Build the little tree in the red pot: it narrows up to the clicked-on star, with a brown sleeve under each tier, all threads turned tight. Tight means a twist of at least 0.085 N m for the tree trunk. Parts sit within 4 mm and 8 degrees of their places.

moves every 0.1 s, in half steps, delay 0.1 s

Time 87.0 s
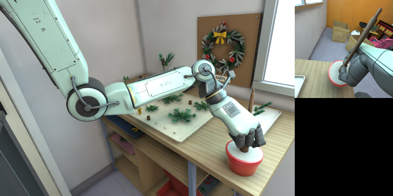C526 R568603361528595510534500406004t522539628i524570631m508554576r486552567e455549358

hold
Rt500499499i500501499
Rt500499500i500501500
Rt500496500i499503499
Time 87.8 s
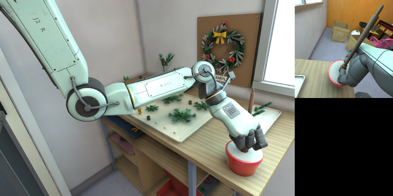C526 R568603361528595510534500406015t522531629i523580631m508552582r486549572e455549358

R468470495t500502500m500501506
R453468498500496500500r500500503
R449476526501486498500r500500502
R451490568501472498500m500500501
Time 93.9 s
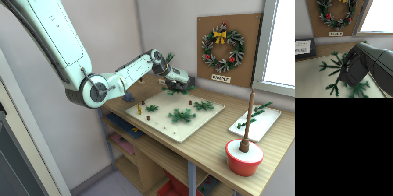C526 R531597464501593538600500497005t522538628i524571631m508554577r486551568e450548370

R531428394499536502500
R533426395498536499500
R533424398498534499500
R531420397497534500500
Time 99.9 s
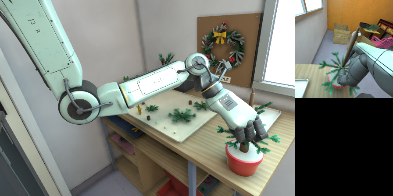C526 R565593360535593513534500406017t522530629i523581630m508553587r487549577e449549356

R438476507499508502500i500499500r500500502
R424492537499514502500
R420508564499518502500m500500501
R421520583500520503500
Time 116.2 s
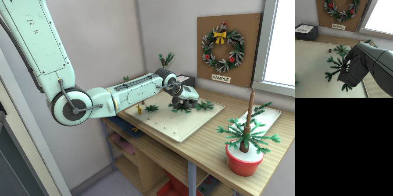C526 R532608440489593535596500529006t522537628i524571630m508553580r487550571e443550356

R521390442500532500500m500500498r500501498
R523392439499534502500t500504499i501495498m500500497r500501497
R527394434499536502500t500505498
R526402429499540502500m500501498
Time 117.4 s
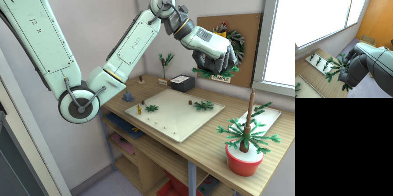C526 R552550388524592530577501436005t522537628i524570631m508554576r487552568e449549357

R539478400497556500500
R538500405497554500500
R535518415497550500500
R525526440497536500500
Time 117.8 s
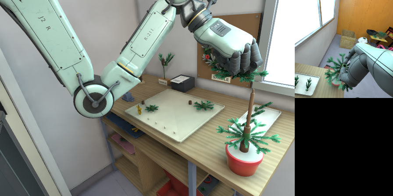C526 R562547364534593516542501409005t522537628i524570631m508554576r487552568e460547360

R513528467497520500500
R506518487
Rt500504499i501495498
Rt500502500i501497499m500499501r500499501
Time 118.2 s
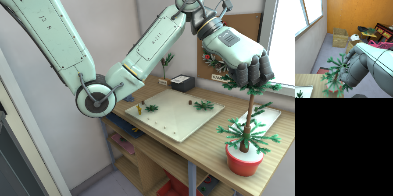C526 R563551360535593513534500406005t522537628i524570631m508554576r487552568e461547359

Rm500499502r500499502
Rm500499503r500499503
Rm500500503
hold
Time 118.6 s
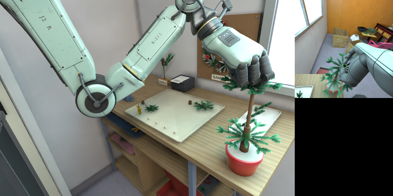C526 R563551360535593512534500406006t522537629i525570631m508553579r487551570e461547359

hold
R517506504
R532512508
R525514507
R507514503r500499501
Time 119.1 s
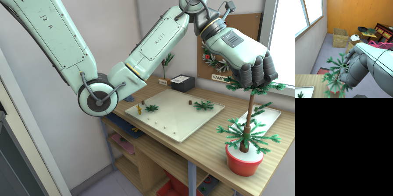C526 R567552361535593512534500406006t522537629i525570631m508553580r487551571e463547360

R499514502
R497516500m500499501
R498518499
R500518500
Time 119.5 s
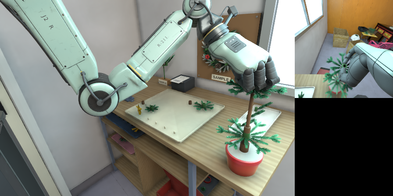C526 R568556361535593512534500406006t522537629i525570631m508553580r487550572e462547360

hold
R500502500
R500500500
hold
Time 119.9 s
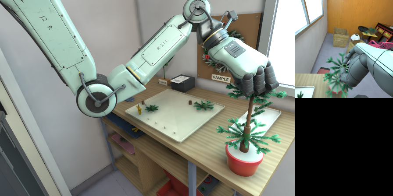C526 R568558361535593512534500406005t522537629i525570631m508552581r487550572e461547359

R500502500
R500516500
R500536500
R500560500
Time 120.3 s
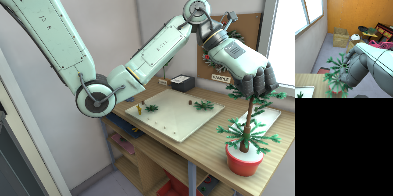C526 R568560361535593512534500406005t522537629i525570631m508552581r487550572e460547359

R498576499
R498582499t501504498
R499578502i500496498m500501499r500500499
R499560502t501505498m500501498r500501498
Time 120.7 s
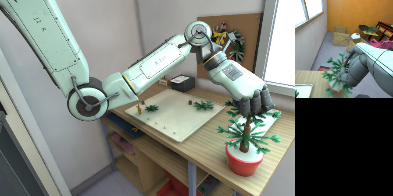C526 R568575361535593512534500406005t522537629i525570631m508552581r487550572e455549358

R500540500t501504499
R500520500t500501500i500499500m500499500r500500501
R500506500t500499500i501500500m500499502
Ri501501500
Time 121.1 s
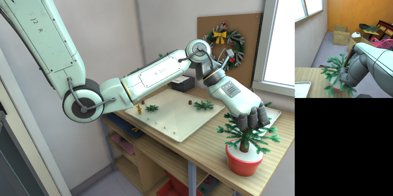C526 R568585361535593512534500406006t522537629i524570631m508553579r487551570e453549357

R498502499t500499500i500501500m500500501
Rt500499500i500501500
R500500500t500496500i499504500
Rt500493500i499510499m500500503r500499502
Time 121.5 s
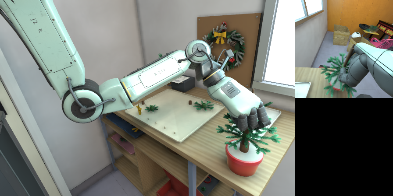C526 R568585361535593512534500406007t522536629i525572631m508552581r487550572e453549357

R500498500i498511499m500500505r500499505
R491488498t500498500i499506500m500500506r500499506
R479476494t500502500i499500500m500500505r500499505
R465468495500498500500t500503500i500498500
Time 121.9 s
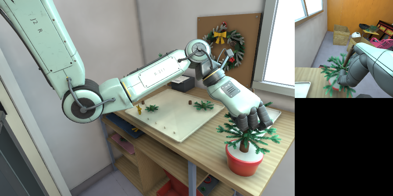C526 R567584361535593512534500406019t522529629i523582630m508552586r487549576e452549357

R453470504500494500500t500503500m499500502r500500502
R446480539500486500500
R446492577502476501500
R452502605500468500500
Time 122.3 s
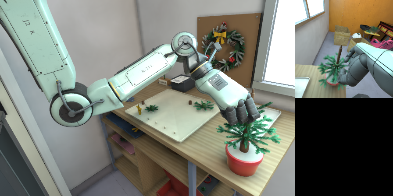C526 R558578364534593514539500408015t522532629i523580630m508552589r487549579e444550355

R456508619500464500500
R458512623502464501500
R461514622502464501500
R459520621502462501500
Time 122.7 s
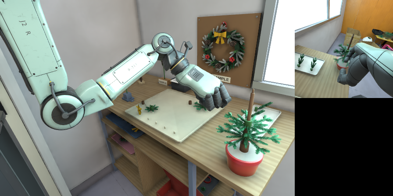C526 R547579388530593522560499420014t522533629i523580630m507552589r487549580e439550353

R455524620502462501500
R452528618502462501500
R450530616502462501500
R449532615503460503500
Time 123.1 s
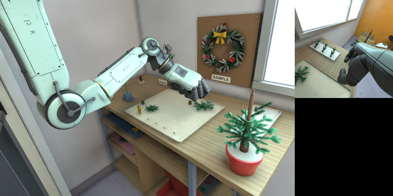C526 R537584414523593528580499439014t522533629i523580630m507552589r487549580e439550353

R447534614503460503500
R444538611503462500500
R442540610503462500500
R442542610502460501500
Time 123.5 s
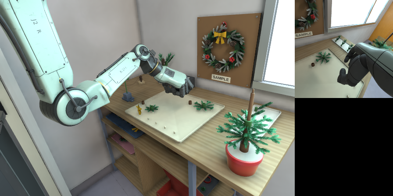C526 R525592439514593534593499464014t522533629i523580630m507552589r487549580e440550356

R441542609502460501500
R439544608502458501500
R438542606502456501500
R433542603502454501500
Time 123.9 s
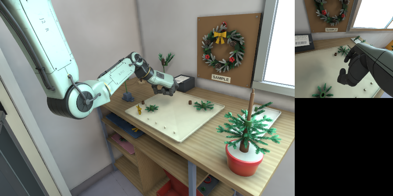C526 R512601463503593536600500493014t522533629i523580630m507552589r487549580e443549362

R430540597503450503500
R430532577503444503500
R433526554502442501500
R441526529503446500500
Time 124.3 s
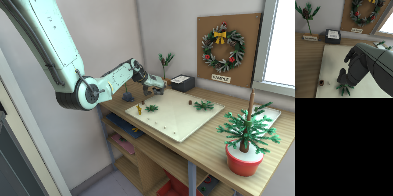C526 R496610483489593534595500531014t522533629i523580630m507552589r487549580e445548370

R450530511503450500500
R466536501502466501500
R484538500502484501500
R496526502502494501500
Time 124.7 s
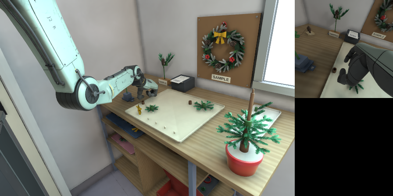C526 R485616486478593529579500561014t522533629i523580630m507552589r487549580e445548370

hold
R500500500
hold
hold
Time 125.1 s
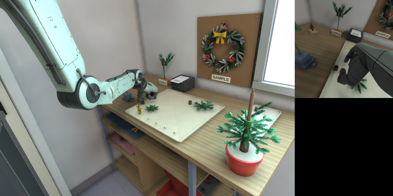C526 R484619487477593529578500563014t522533629i523580630m507552589r487549580e445548370

hold
R494510508
R487520516
R481526521
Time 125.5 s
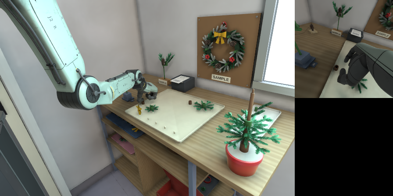C526 R483620487477593529578500563014t522533629i523580630m507552589r487549580e445548371

R481530521i500499500
R487528516t500503500i501495500
R492524509t500503500
R496512505t500504500i501495500
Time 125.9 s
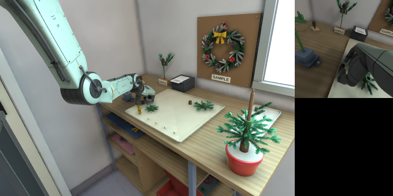C526 R480627491477593529578500563013t522533629i523579630m507552589r487549580e446547375

Ri500495500
Rt500502500i500495500
Rt500502500i500495500
Rt500503500i501495500
